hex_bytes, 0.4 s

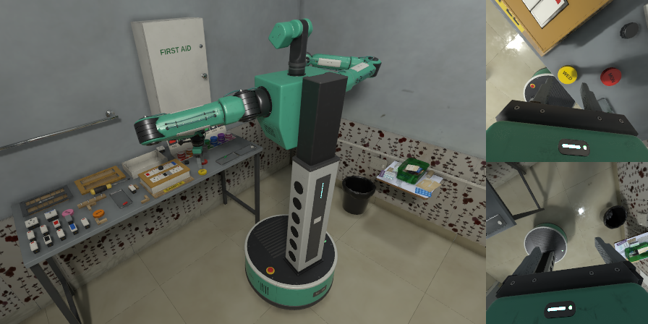R 366 530 1669, 0 100 0, 87 0 49, 110. L -261 779 1256, 1 100 0, 5 0 100, 56. Base. Camera 1605, -2 53 85, 100 3 0

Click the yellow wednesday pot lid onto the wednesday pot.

8008008008008008000007F68098C48008008007CD800800800
